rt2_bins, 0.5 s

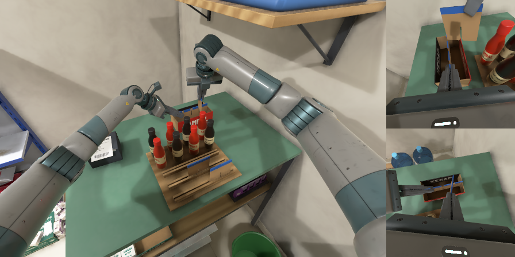R 803 -93 1046, 44 2 -90, 4 -100 0, 2. L 831 -1 930, 31 -70 -64, -92 -40 0, 2. Base. Head -5 42. Camera 140 -7 1461, 74 -6 -67, -8 -100 0

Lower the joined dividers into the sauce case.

0 139 146 112 129 123 128 255 128 128 128 128 128 128 255 128 128 128 128 128
